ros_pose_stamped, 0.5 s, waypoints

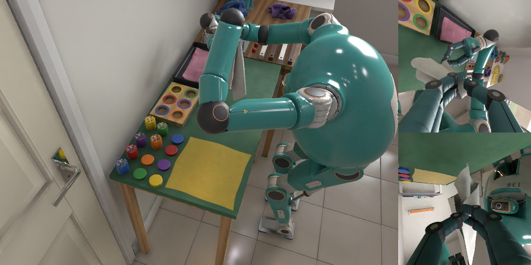R 421 -49 178, -60 75 -29, -78 -63 0, 0, tips 0 -1 145, 12 2 147, -12 3 146. L 403 0 332, 14 -69 -71, 15 -69 70, 0, tips 0 1 143, 12 -3 146, -12 -4 147. Base. Camera 181 1010 1009, 21 -62 -76, -94 -33 1
right_pose: {position: {x: 0.4206, y: -0.0486, z: 0.1775}, orientation: {x: -0.723, y: 0.347, z: 0.539, w: 0.259}}
right_gripper: {position: 0.0000}
right_thumb: {thumb_x: 0.0000, thumb_y: -0.0012, thumb_z: 0.1450}
right_index: {index_x: 0.0115, index_y: 0.0018, index_z: 0.1468}
right_middle: {middle_x: -0.0115, middle_y: 0.0031, middle_z: 0.1464}
left_pose: {position: {x: 0.4025, y: 0.0001, z: 0.3321}, orientation: {x: 0.920, y: 0.098, z: 0.036, w: 0.379}}
left_gripper: {position: 0.0000}
left_thumb: {thumb_x: 0.0000, thumb_y: 0.0009, thumb_z: 0.1434}
left_index: {index_x: 0.0115, index_y: -0.0032, index_z: 0.1463}
left_middle: {middle_x: -0.0115, middle_y: -0.0043, middle_z: 0.1469}
base: {forward: 0.0000, left: 0.0000, turn_left: 0.000}

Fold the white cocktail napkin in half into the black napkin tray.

right_pose: {position: {x: 0.4253, y: -0.0692, z: 0.1873}, orientation: {x: -0.741, y: 0.397, z: 0.473, w: 0.264}}
right_thumb: {thumb_x: 0.0000, thumb_y: 0.0294, thumb_z: 0.1224}
right_index: {index_x: 0.0115, index_y: -0.0233, index_z: 0.1303}
right_middle: {middle_x: -0.0115, middle_y: -0.0214, middle_z: 0.1310}
left_pose: {position: {x: 0.4067, y: -0.0010, z: 0.3302}, orientation: {x: 0.913, y: 0.160, z: 0.058, w: 0.370}}
left_thumb: {thumb_x: 0.0000, thumb_y: -0.0266, thumb_z: 0.1237}
left_index: {index_x: 0.0115, index_y: 0.0206, index_z: 0.1318}
left_middle: {middle_x: -0.0115, middle_y: 0.0228, middle_z: 0.1304}
